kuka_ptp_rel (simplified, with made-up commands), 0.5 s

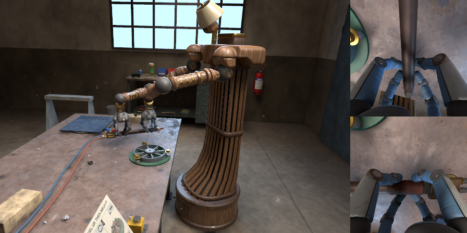R joints 30 59 -81 81 58 -93 92, 746 -118 836, -1 1 -100, 71 -70 -1, 43, tips 0 -34 177, 29 -6 175, -7 29 176, -29 6 175. L joints 8 84 -114 102 78 -68 -128, 524 -119 838, 0 0 -100, 71 -71 0, 35, tips 0 30 177, 25 -6 176, 6 -24 176, -26 6 174. Torso joints 371. Base. Camera 1008 1705 1571, -35 -89 -31, -93 36 3

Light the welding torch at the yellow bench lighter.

R: PTP_REL {A1 0.05, A2 -0.13, A3 -0.05, A4 0.05, A5 -0.12, A6 0.05, A7 0.01}
R: GRIP(28.2)
R: SET_thumb({thumb_x 0.0, thumb_y 0.8, thumb_z -0.9})
R: SET_index({index_x 0.2, index_y 4.3, index_z -0.8})
R: SET_middle({middle_x 3.2, middle_y 0.0, middle_z -1.2})
R: SET_ring({ring_x -0.1, ring_y -2.3, ring_z -0.8})
L: PTP_REL {A1 -0.11, A2 -0.02, A3 -0.13, A4 -0.14, A5 0.00, A6 0.15, A7 0.00}
L: GRIP(19.8)
L: SET_thumb({thumb_x 0.5, thumb_y -0.3, thumb_z -0.9})
L: SET_index({index_x -0.5, index_y 1.1, index_z -0.5})
L: SET_middle({middle_x -2.2, middle_y 0.0, middle_z -1.0})
L: SET_ring({ring_x -0.2, ring_y -4.3, ring_z -0.9})
SET_torso({t1 45.0})
